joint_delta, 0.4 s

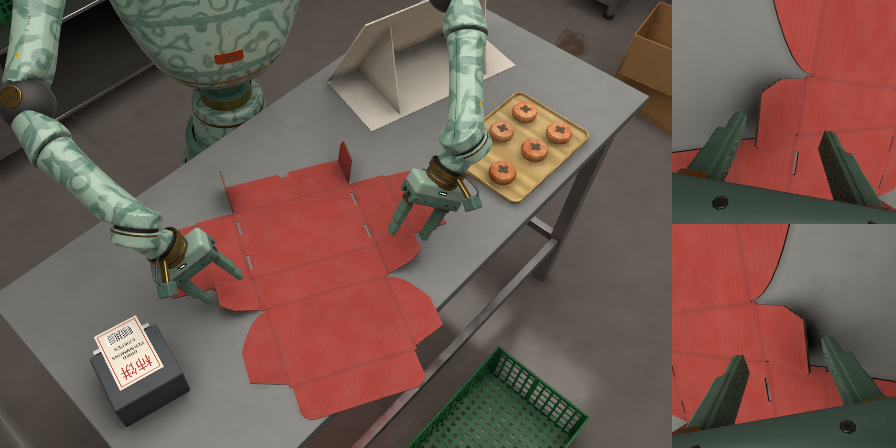R joints 57 29 -69 62 101 -61 35, 569 -142 52, 19 50 -85, 8 -87 -49, 65. L joints 69 36 -93 56 131 -54 12, 575 228 57, 18 -51 -84, -11 -86 50, 65. Torso joints 399. Base. Camera 1237 -153 1113, -55 19 -81, 33 94 0

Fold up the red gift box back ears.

R479474524463527519440500 L469479532471525502457500 B500500500
